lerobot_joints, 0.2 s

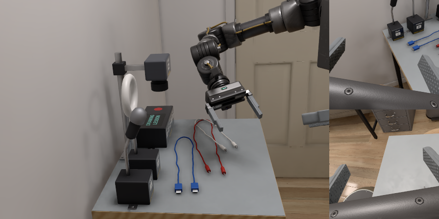R joints 65 45 -74 110 -40 11 -106, 498 -78 174, 5 87 -50, 97 -15 -17, 110. L joints 22 48 -7 134 -52 -20 -126, 523 219 282, 71 -66 -25, -69 -59 -42, 110. Torso joints 747. Camera 1039 743 578, -34 -88 -35, -92 38 -7
{"right_j1.pos": 65.0, "right_j2.pos": 45.4, "right_j3.pos": -74.4, "right_j4.pos": 109.6, "right_j5.pos": -39.8, "right_j6.pos": 11.4, "right_j7.pos": -106.4, "right_grip.pos": 100, "left_j1.pos": 22.1, "left_j2.pos": 48.4, "left_j3.pos": -6.7, "left_j4.pos": 133.6, "left_j5.pos": -51.7, "left_j6.pos": -19.5, "left_j7.pos": -125.6, "left_grip.pos": 100, "t1.pos": 746.8}

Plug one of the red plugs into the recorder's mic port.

{"right_j1.pos": 72.5, "right_j2.pos": 43.3, "right_j3.pos": -85.7, "right_j4.pos": 106.7, "right_j5.pos": -38.5, "right_j6.pos": 10.4, "right_j7.pos": -106.0, "right_grip.pos": 100, "left_j1.pos": 22.1, "left_j2.pos": 48.5, "left_j3.pos": -6.7, "left_j4.pos": 133.7, "left_j5.pos": -51.7, "left_j6.pos": -19.5, "left_j7.pos": -125.6, "left_grip.pos": 100, "t1.pos": 746.8}
